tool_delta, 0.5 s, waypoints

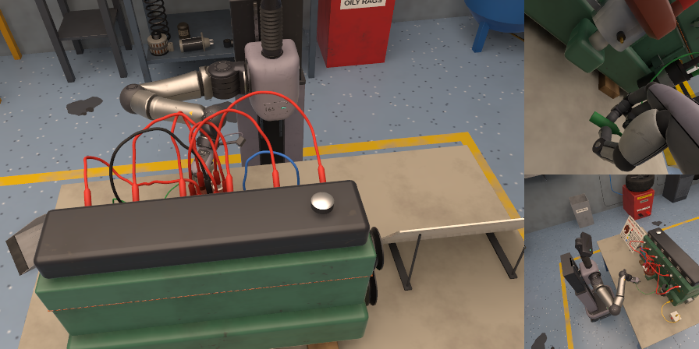R -200 986 895, -8 98 -16, -34 -17 -92, 2, tips 15 28 90, 15 47 92, 5 38 52, -8 36 47. Base. Camera 1102, -3 72 69, 100 4 0

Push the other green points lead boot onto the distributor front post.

R525526475477507573498t501507497i502494497m500500500r500500500
